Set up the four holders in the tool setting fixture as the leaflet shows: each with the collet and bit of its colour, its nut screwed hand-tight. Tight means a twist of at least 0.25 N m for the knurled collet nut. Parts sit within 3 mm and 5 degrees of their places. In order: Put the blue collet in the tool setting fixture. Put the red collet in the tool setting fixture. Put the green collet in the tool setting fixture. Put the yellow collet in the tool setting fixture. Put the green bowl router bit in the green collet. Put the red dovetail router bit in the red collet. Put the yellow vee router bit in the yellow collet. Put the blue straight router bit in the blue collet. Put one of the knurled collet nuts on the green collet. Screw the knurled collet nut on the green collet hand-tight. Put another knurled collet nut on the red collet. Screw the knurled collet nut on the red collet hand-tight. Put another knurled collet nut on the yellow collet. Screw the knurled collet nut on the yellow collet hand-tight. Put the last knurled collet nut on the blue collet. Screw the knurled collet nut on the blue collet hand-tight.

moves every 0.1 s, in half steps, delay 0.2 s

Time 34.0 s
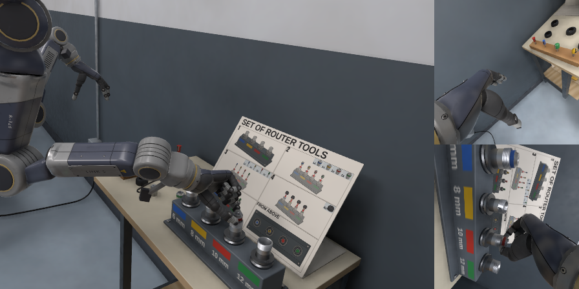C519 R522596410573561471537500593011t514528624i515563625m506545562r490543556l478542551e403579405 L386575561500600500411500454096t515512623i521394624m504394625r487393622l472396602e356578500

Rt501496500i500504500
Rt501492500i500509500m500499505r500498504l501498502
Ri500508500m500499506r500499503l500499503
Rt500497500i500505500m500500507r500498507l501498506
Rt500501500i500501500m500500506r500500504l501499504
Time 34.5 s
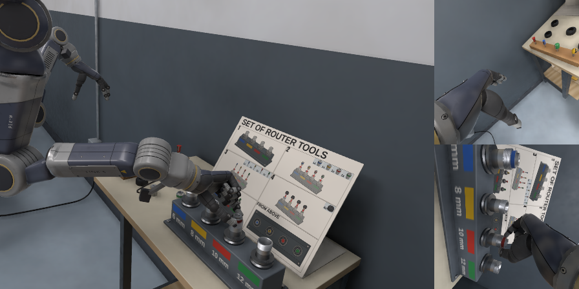C519 R522597410573562471537500593022t515521624i515571625m506544565r490542558l478541552e403579405 L386575561500600500411500454096t515512623i521394624m504394625r487393622l472396602e356578500

Rm500500505r500500504l500500502
Rr500500502l500500502
R500496500m500500502r500500502
R496482502502502502500r500500502l501499502
R492468507504506506500
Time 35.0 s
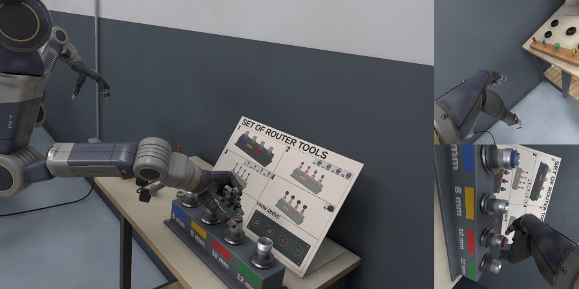C519 R522597410573562471537500593023t515520624i515574625m506544573r490541564l478539558e403579405 L386575561500600500411500454096t515512623i521394624m504394625r487393622l472396602e356578500

R489470515507514514500r500499501
R486478523509522521500l500500501
R482482525512528525500
R478482530514528523500t500499500i500501500
R476486532516526523500
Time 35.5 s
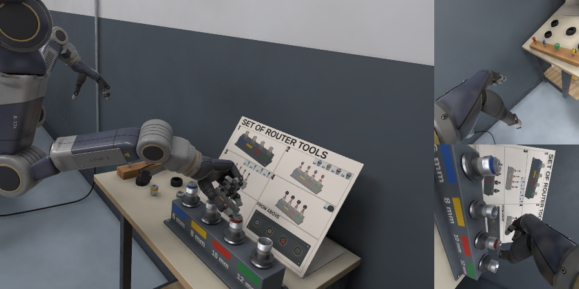C519 R519591414561572466548500588023t515520624i515574625m506544574r490540566l479539559e407579407 L386575561500600500411500454096t515512623i521394624m504394625r487393622l472396602e356578500

R474486536518526523500
R472488536519526521500
R472488536519526521500
R472488536519526521500
R474488536521528519500
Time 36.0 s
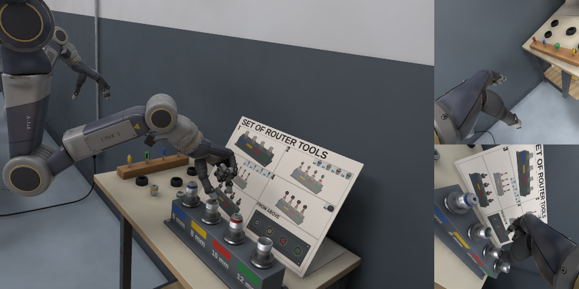C519 R512588423538586466567500574024t515519624i515575625m506544574r490540566l478539560e411579409 L386575561500600500411500454096t515512623i521394624m504394625r487393622l472396602e356578500

R472490536521526519500
R472490536523526516500
R470492536523526514500
R470494536523526514500
R470496536525526514500
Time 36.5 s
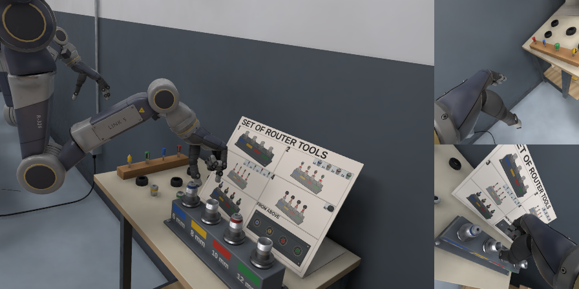C519 R503586435513597480585499553025t515519624i515575625m506544574r490540566l478539560e415579412 L386575561500600500411500454096t515512623i521394624m504394625r487393622l472396602e356578500

R470496536527526512500
R470500534527526510500
R470502534527526508500
R468504534527526508500
R468506534526526506500
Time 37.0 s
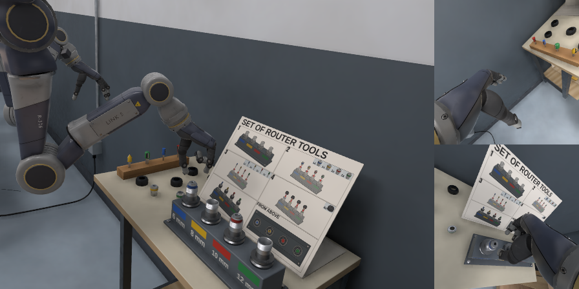C519 R496585445500600500594500533025t515519624i515575625m506544574r490540566l478539560e414579411 L386575561500600500411500454096t515512623i521394624m504394625r487393622l472396602e356578500

R470510532528526504500
R470512530528526504500
R470516530528526502500
R472518528528526500500
R474522526528526500500e474490446
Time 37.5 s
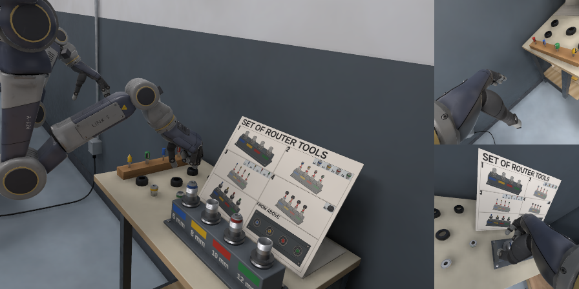C519 R487588456499596529600500506025t515519624i515575625m506544574r490540566l478539560e404579400 L386575561500600500411500454096t515512623i521394624m504394625r487393622l472396602e356578500

R476526526528526498500
R480530523528528496500
R483532521528528496500
R487536519528526494500
R491540517528526492500
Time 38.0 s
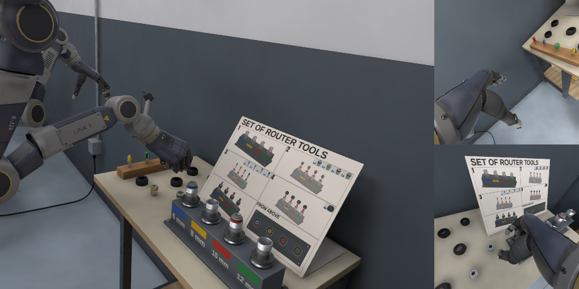C519 R481595464511585552598500481025t515519624i515575625m506544574r490540566l478539560e398576387 L386575561500600500411500454096t515512623i521394624m504394625r487393622l472396602e356578500

R493544513527526490500
R497546510527528490500
R501548508527528488500
R504548506525524488500
R506544504517516491500
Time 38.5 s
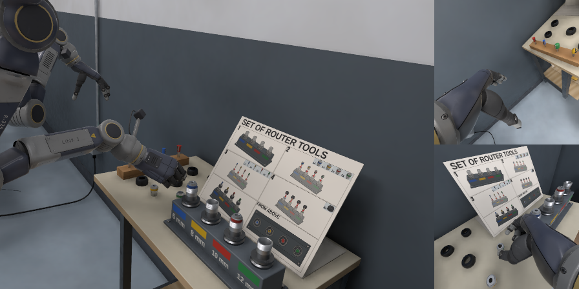C519 R480606469532568566590500457025t515519624i515575625m506544574r490540566l478539560e394574383 L386575561500600500411500454096t515512623i521394624m504394625r487393622l472396602e356578500

R508536501510508495500
R506520498
R502504496500502500500
hold
hold
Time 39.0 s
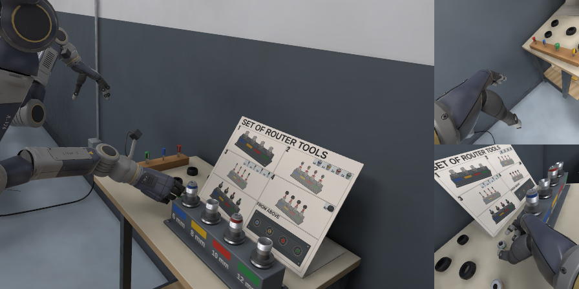C519 R482615470542559569585500448025t515519624i515575625m506544574r490540566l478539560e395574385 L386575561500600500411500454096t515512623i521394624m504394625r487393622l472396602e356578500

R502508504
R507516510
R509522511
R509524511
R509522509
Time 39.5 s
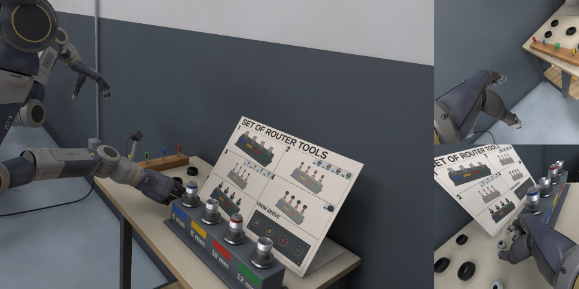C519 R483617472542559569585500448025t515519624i515575625m506544574r490540566l478539560e397575387 L386575561500600500411500454096t515512623i521394624m504394625r487393622l472396602e356578500

R507518508
R502510504
hold
hold
Rt500505500i500496500
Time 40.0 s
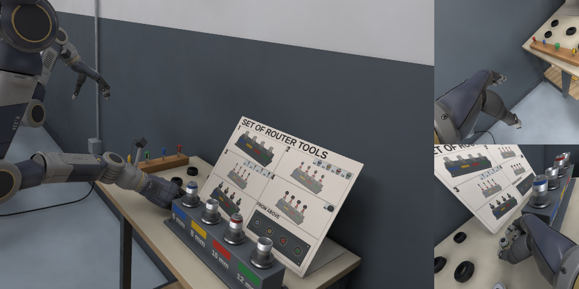C519 R485622474542559569585500448025t515519624i515575625m506544574r490540566l478539560e399577390 L386575561500600500411500454096t515512623i521394624m504394625r487393622l472396602e356578500

Ri500495500
Rt500505500i500495500
Rt500504500i500495500
Rt500504500i500495500
Rt500504500i500495500
Rt500505500i500495500
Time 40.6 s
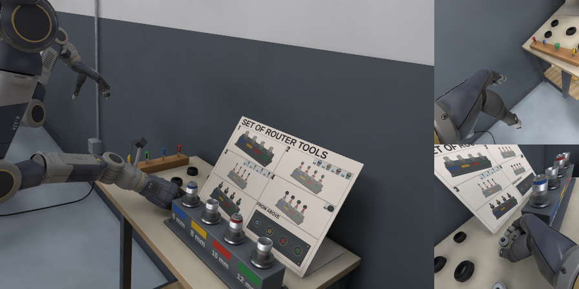C519 R485622474542559569585500448016t515525624i515569626m506544574r490540566l478539560e399577390 L386575561500600500411500454096t515512623i521394624m504394625r487393622l472396602e356578500

Rt499500500i500497500
Rt500505498i500494498l501500499
Rt501511497i501489497m500500497r500500497l501501498
Rt502515496i502486496l501500497
Ri502487496m500500497r500500497l501500497
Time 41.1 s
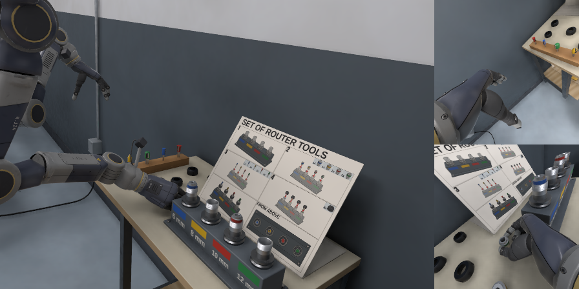C519 R485622474542559569585500448011t515528624i515564625m506544574r490540566l479539559e399576390 L386575561500600500411500454096t515512623i521394624m504394625r487393622l472396602e356578500

Rt501515496i502486496m500500497r500500497l501500497
Rm500500497r500500497
Rm500500497r500500497l500500498
R500496498t502514496m500500497r500501497l500500498
R500480498
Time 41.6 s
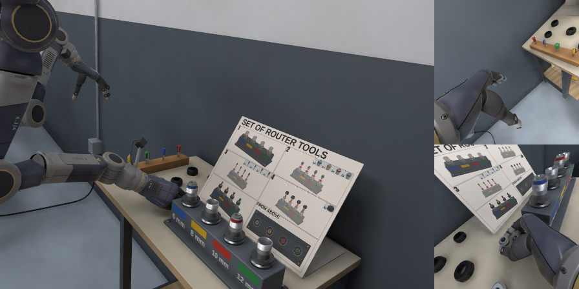C519 R485622474542559569585500448009t514529624i515564626m507544569r490540561l479539555e399576390 L386575561500600500411500454096t515512623i521394624m504394625r487393622l472396602e356578500

R498458498m500500497r500501498l500501498
R498434496500502500500
R498414494500504500500m500500497r500501498
R499404488500506500500
R502402478500508500500m500501499r500501499l500501499
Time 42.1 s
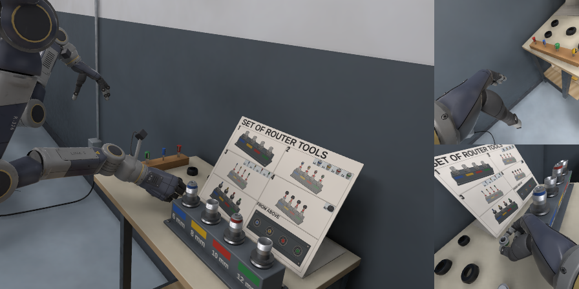C519 R485611474543559568585500447009t514530624i515564626m507544565r490541558l479540552e397576388 L386575561500600500411500454096t515512623i521394624m504394625r487393622l472396602e356578500

R513410461502508500500
R526422444502508500500
R537438431500510498500
R545454421500510498500
R550470416500508500500
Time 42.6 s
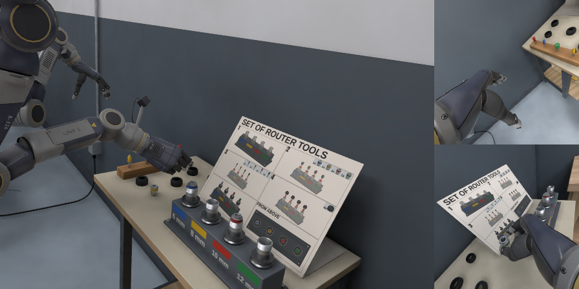C519 R489587464548559565581500441009t514530624i515564626m507545563r490542556l478541551e394575387 L386575561500600500411500454096t515512623i521394624m504394625r487393622l472396602e356578500

R554478414500508500500
R556486414500510500500
R554492414500510498500
R554498412500508498500
R554500412500508500500
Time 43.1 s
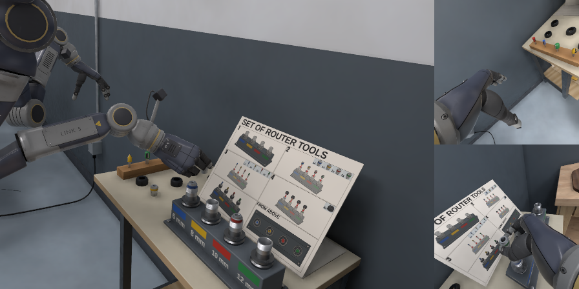C519 R504581441553559561575500434009t514530624i515564626m507545563r490542556l478541551e391575391 L386575561500600500411500454096t515512623i521394624m504394625r487393622l472396602e356578500

R554502412500508500500
R554506412500510500500
R552508412500510500500
R552510414500508500500
R550514416500508498500
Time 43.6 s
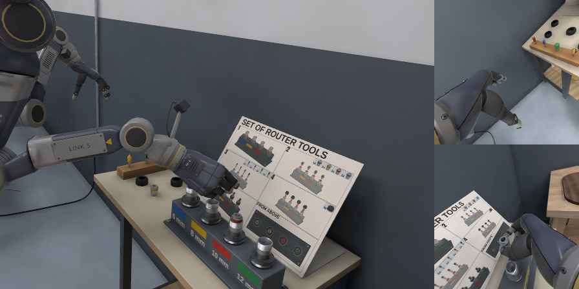C519 R518582419557559557570500429009t514530624i515564626m507545563r490542556l478541551e396577398 L386575561500600500411500454096t515512623i521394624m504394625r487393622l472396602e356578500

R549518419500510498500
R541520429500510500500
R532520444498508500500
R521522462498506500500
R510522477
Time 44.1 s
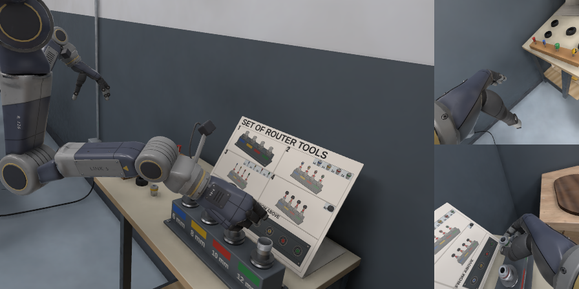C519 R533587395562558552564500423009t514530624i515564626m507545563r490542556l478541551e413579411 L386575561500600500411500454096t515512623i521394624m504394625r487393622l472396602e356578500

R503514490500502500500
R500504496
hold
hold
Rt503513497i502485495r499501499l500501500
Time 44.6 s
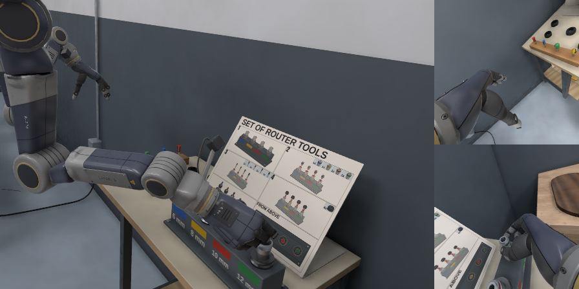C519 R536591391563559550562500422009t514530624i515564626m507545563r490542556l478541551e415579412 L386575561500600500411500454096t515512623i521394624m504394625r487393622l472396602e356578500

hold
hold
R498512500
R498524500
R498526500
R498518498
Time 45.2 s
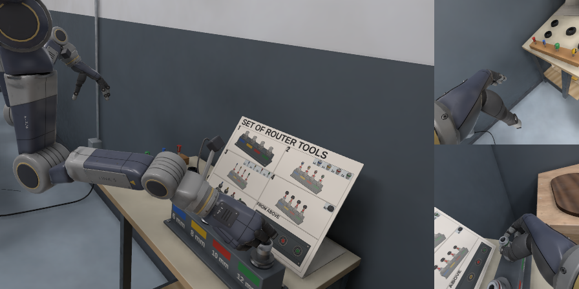C519 R536593391563559550562500422010t515529624i515563625m507545563r489543556l478542551e414579412 L386575561500600500411500454096t515512623i521394624m504394625r487393622l472396602e356578500

R498510498
hold
hold
R498502500t501507498i501493498
Rt500499500i500499500
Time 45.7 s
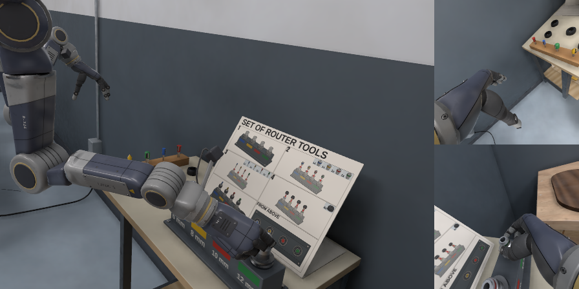C519 R536596391563559550562500422010t515529624i515563625m507545563r489543556l478542551e414579411 L386575561500600500411500454096t515512623i521394624m504394625r487393622l472396602e356578500

Rt500498500i500501500
Rt500497500i500502500
Rt500497500i500503500
Rt500493500i500508500m500500502r500499502l500499501
Ri500509500m500499506r501497503l501498505
R498498498t500496500m500498508r500498506l500499503
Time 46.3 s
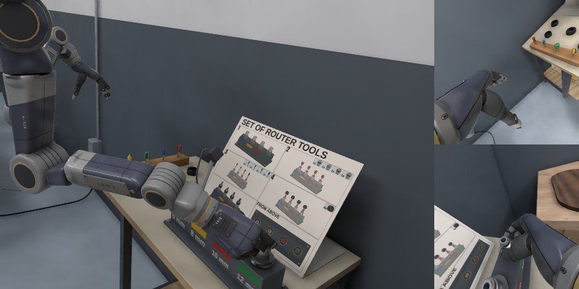C519 R536597391563559550562500422016t515525624i515567626m507545563r489543556l478542551e414579411 L386575561500600500411500454096t515512623i521394624m504394625r487393622l472396602e356578500

Ri500501500m500499507r500499504l501499505
Rm499500505l501499504
Rr500500502
Rr500500502l500499502
R496488502m500500501r500500502
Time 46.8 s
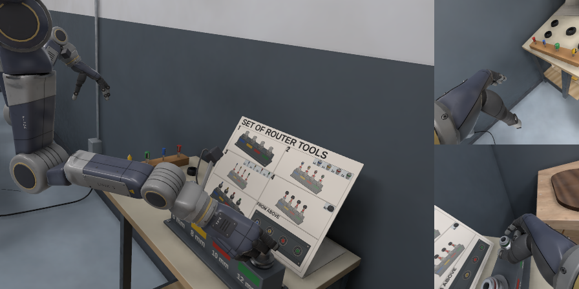C519 R536597391563559550562500422023t515520624i515574626m506544573r490540562l479539558e414579411 L386575561500600500411500454096t515512623i521394624m504394625r487393622l472396602e356578500

R494472506500498500500r500500502
R481460519500492500500r500500502l501500501
R465458540498480500500r500500502
R450464562498472502500t500499500i500501500
R441472574500472502500
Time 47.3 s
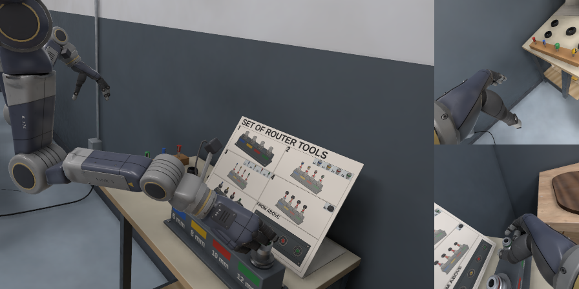C519 R533591394561559553566500425023t515520624i515574626m506543574r490540565l479539560e410579410 L386575561500600500411500454096t515512623i521394624m504394625r487393622l472396602e356578500

R439480578500474500500
R439486580500474500500e443490452
R439488580500474500500
R439490580498474500500
R439492580498474502500
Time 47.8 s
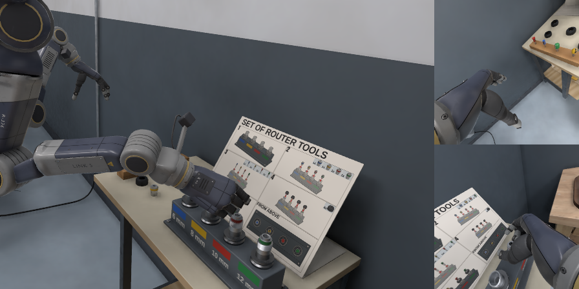C519 R517585416545560566582500443025t515519624i515575626m506544574r490540566l479539560e395577398 L386575561500600500411500454096t515512623i521394624m504394625r487393622l472396602e356578500

R439494580500476502500
R437496580500476500500
R437498580500476500500
R435502579500474500500
R433508577498474500500
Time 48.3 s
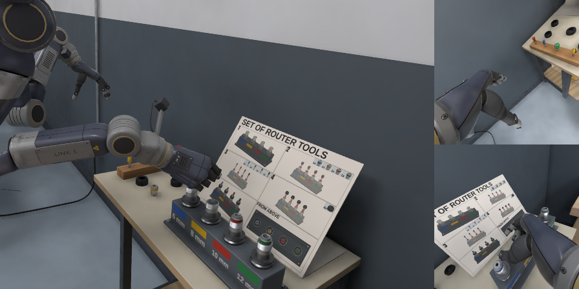C519 R499583439529562573593500464025t515519624i515575626m506544574r490540566l479539560e387573389 L386575561500600500411500454096t515512623i521394624m504394625r487393622l472396602e356578500

R433518573498474502500
R435526571500474500500e500488468
R438542566498472500500
R442556560498472500500
R447566552500474500500
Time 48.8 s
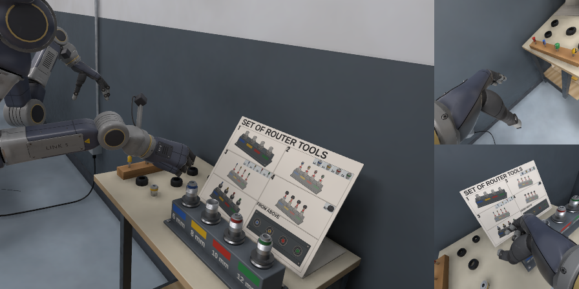C519 R483587458512563577599500485025t515519624i515575626m506544574r490540566l479539560e384570382 L386575561500600500411500454096t515512623i521394624m504394625r487393622l472396602e356578500

R455576543500476500500
R462574537498478500500
R470564528498482500500
R477552522500488500500
R483540515500494500500
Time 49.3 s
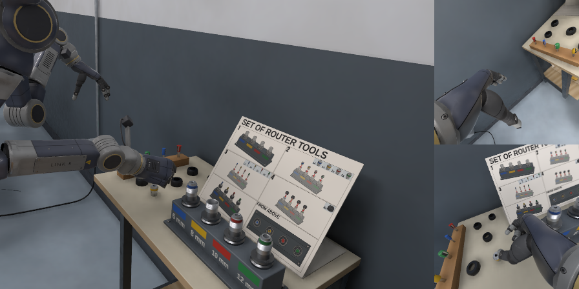C519 R469606472493564576600500509025t515519624i515575626m506544574r490540566l479539560e389570376 L386575561500600500411500454096t515512623i521394624m504394625r487393622l472396602e356578501

R489524509
R494510502
hold
hold
R498506504
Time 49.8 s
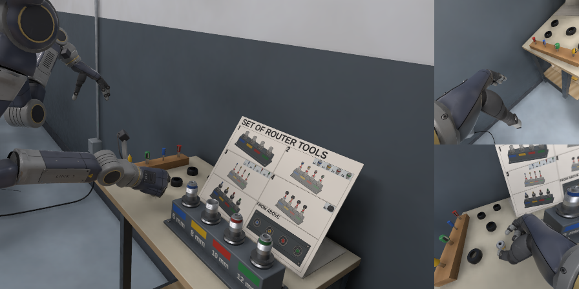C519 R465615476489564576599500515025t515519624i515575626m506544574r490540566l479539560e392571376 L386575561500600500411500454096t515512623i521394624m504394625r487393622l472396602e356578500

R497516510
R497522514
R497524514
R495524512
R497520512
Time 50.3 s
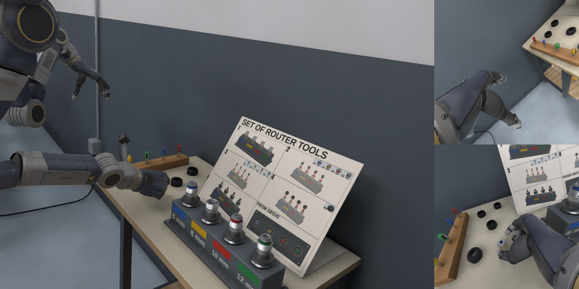C519 R464619479489564576599500515025t515519624i515575626m506544574r490540566l479539560e393572379 L386575561500600500411500454096t515512623i521394624m504394625r487393622l472396602e356578500

R498510506
hold
hold
Rt500505500i500494500
hold
Rt500505500i500494500
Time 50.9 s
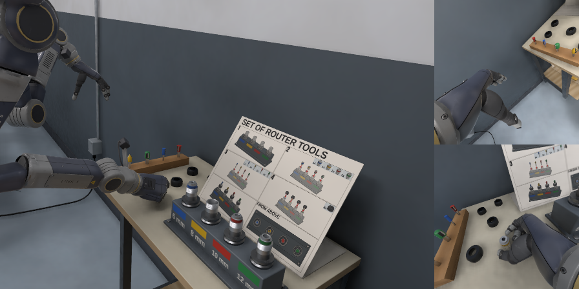C519 R464622481489564576599500515024t515519624i515575626m506544574r490540566l479539560e394573380 L386575561500600500411500454096t515512623i521394624m504394625r487393622l472396602e356578500

Rt500504500i500494500
Rt500504500i500494500
Rt500504500i500494500
Rt500504500i500493500
Rt500501500i500497499
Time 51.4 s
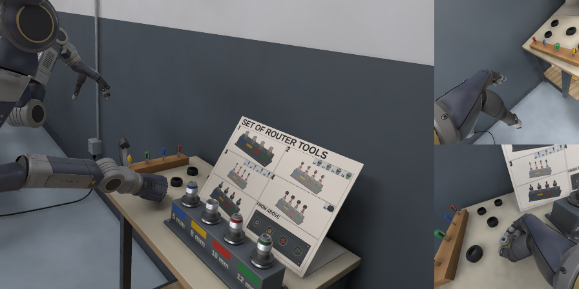C519 R464622481489564576599500515012t515527624i516565626m506544574r490540566l479539560e394573380 L386575561500600500411500454096t515512623i521394624m504394625r487393622l472396602e356578500

Rt501506498i501492497m500500499r500500499l500500499
Rt501512496i502488495m500500497r500500497l500500497
Rt501516495i502486495l501500497
Ri502487496m500500497r500500497
Rm500500497r500500497l501501497
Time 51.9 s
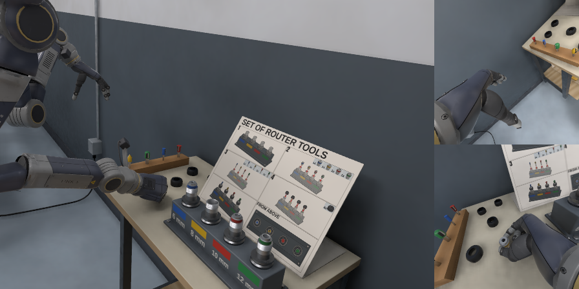C519 R464623481489564576599500515010t515528624i516562625m506544572r490540564l479539558e394573380 L386575561500600500411500454096t515512623i521394624m504394625r487393622l472396602e356578500

Rm500500497
Rt502513497m500500497r500500497l500500498
Rm500500497r500501497l500500498
hold
R500490498m500500497r500501498l500501498
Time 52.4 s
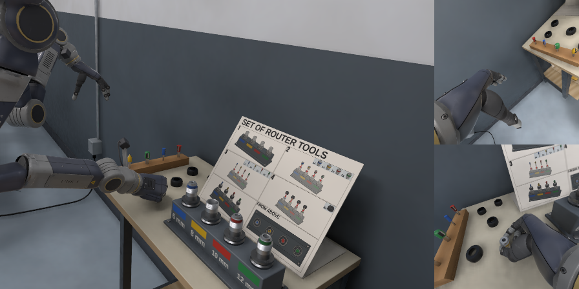C519 R464623481489564576599500515009t515528624i516562625m506544568r490540560l479539554e394573380 L386575561500600500411500454096t515512623i521394624m504394625r487393622l472396602e356578500

R500472496
R507450487500506500500m500500497r500501498
R516432475500514500500
R523424462500520500500m500501499r499501499l500501499
R531422454500522500500
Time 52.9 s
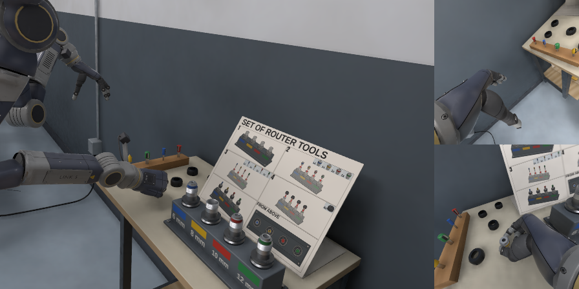C519 R466615479491564576599500511010t515528624i516562625m506544564r490542557l479540552e389571381 L386575561500600500411500454096t515512623i521394624m504394625r487393622l472396602e356578500

R537422449500522500500
R541426447502522500500
R546432443502524500500
R552438440500524500500
R556446436500522500500
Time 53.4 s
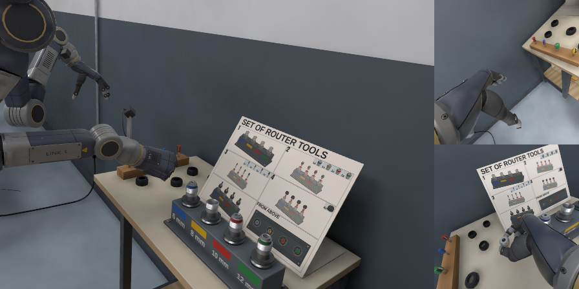C519 R476594466508564576600500490010t515528624i516562625m506545563r490542556l478541551e381570385 L386575561500600500411500454096t515512623i521394624m504394625r487393622l472396602e356578500

R560458432500522500500
R561472428500522500500
R559488424500522500500
R557502422500522498500
R555512420500522498500
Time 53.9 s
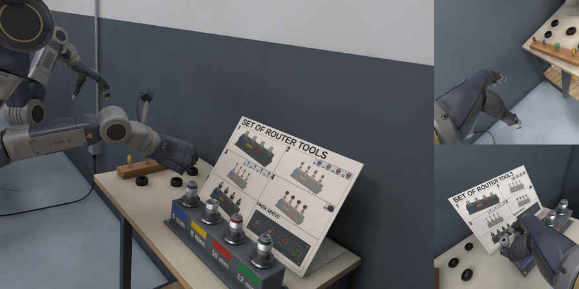C519 R493583447524564573595500469010t515528624i516562625m506545563r490542556l478541551e385573392 L386575561500600500411500454096t515512623i521394624m504394625r487393622l472396602e356578500

R547516427500522500500
R538520439500520500500
R527524456500516500500
R514526473500512500500t503514496r500501499
R507520485
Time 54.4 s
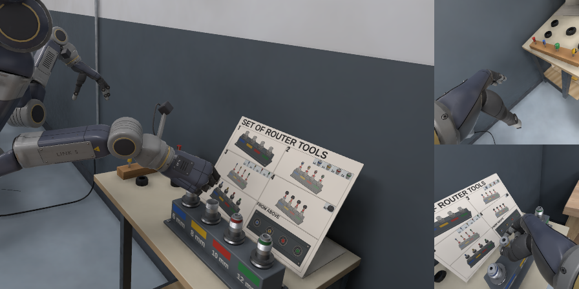C519 R507587429537564567587500451010t515528624i516562625m506545563r490542556l478541551e389576397 L386575561500600500411500454096t515512623i521394624m504394625r487393622l472396602e356578500

hold
R498502498
hold
R498498500
hold
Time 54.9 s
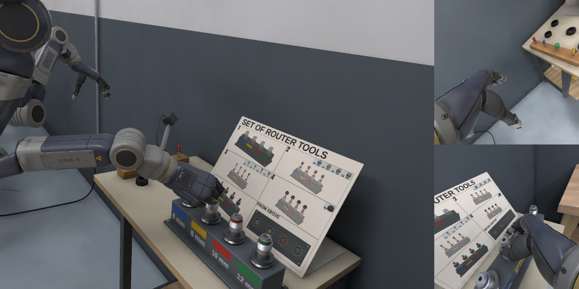C519 R508591426540564566585500448010t516529624i516562625m506545563r490543556l478541551e389576398 L386575561500600500411500454096t515512623i521394624m504394625r487393622l472396602e356578500

hold
hold
R502506500
R504514500
R502520500e499498492
R498522500500502500500
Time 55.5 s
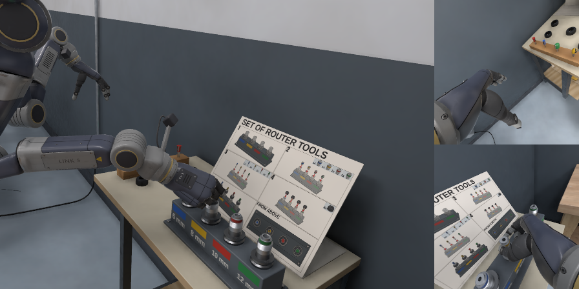C519 R509592426540564566585500448010t516529624i516562625m506545563r490543556l478541551e389576398 L386575561500600500411500454096t515512623i521394624m504394625r487393622l472396602e356578500

R498518498
R498512498
R498506498
hold
Rt501513497
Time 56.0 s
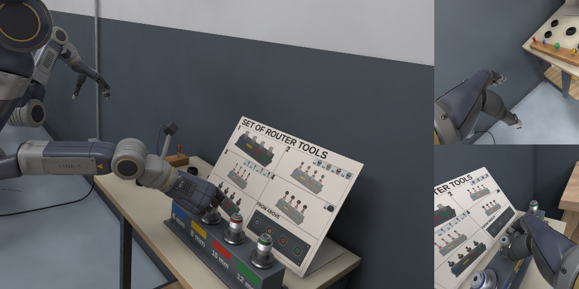C519 R509597426540564565585500447010t516529624i516562625m506545563r490543556l478541551e388575396 L386575561500600500411500454096t515512623i521394624m504394625r487393622l472396602e356578500

hold
Rt500510497i501490497
Rt500504499i500496499
Rt500499500i500501500
Rt500498500i500502500
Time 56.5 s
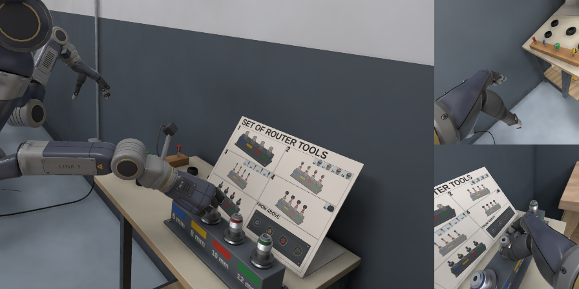C519 R509597426540564565585500447011t516528624i516563625m506545563r490543556l478541551e388575396 L386575561500600500411500454096t515512623i521394624m504394625r487393622l472396602e356578500

Rt500497500i500503500
Rt500496500i500504500
Rt500494500i500509500m500499505r500498504l500500503
Rt500496500m500498507r500499503l500499503
Rm500499507r500498506l501498506
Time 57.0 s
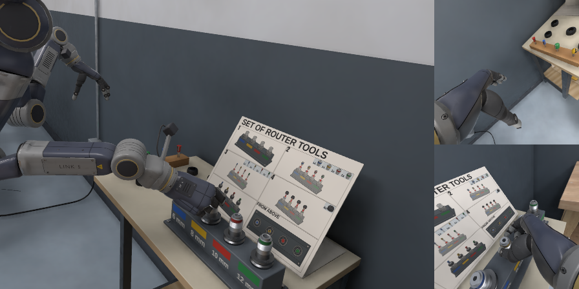C519 R509597426540564565585500447019t515523624i516569625m506544564r490542556l478541552e388575396 L386575561500600500411500454096t515512623i521394624m504394625r487393622l472396602e356578500

Ri499501500m500500506r500499504
Rl500500503
Rr500500502l500500502
R500496498i500499500m500500501r500500502
R498480498498498500500r500500502
